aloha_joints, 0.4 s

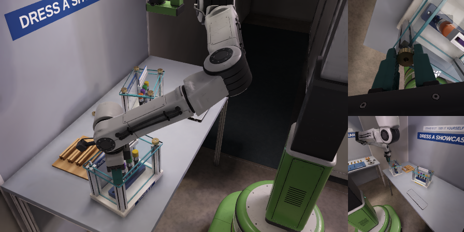R joints -119 87 116 88 -88 -64 173, 450 466 186, 0 0 -100, 61 -79 0, 25. Torso joints 570. Base. Camera 37 965 906, 33 -72 -61, -91 -42 1
[-2.074, 1.521, 2.023, 1.528, -1.534, -1.118, 3.011, 0.26, 0.570, 0.000, 0.000, 0.000]

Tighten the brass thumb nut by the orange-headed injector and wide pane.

[-2.074, 1.521, 2.021, 1.530, -1.533, -1.119, 2.991, 0.42, 0.570, 0.000, 0.000, 0.000]
